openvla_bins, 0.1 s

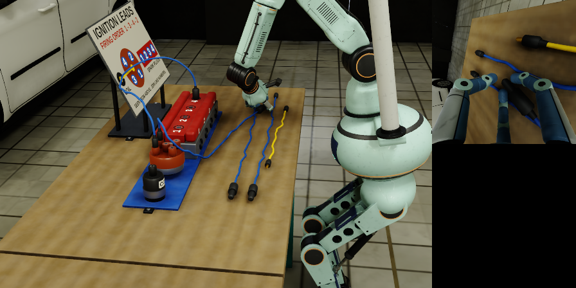R 175 -147 2097, 37 32 87, -29 93 -22, 28, tips 0 -22 147, 19 11 147, -19 9 147. Base. Camera 770, -3 -91 -42

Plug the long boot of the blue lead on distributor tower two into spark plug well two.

128 128 128 128 128 128 54 128 128 128 128 128 128 127 129 128 128 128 128
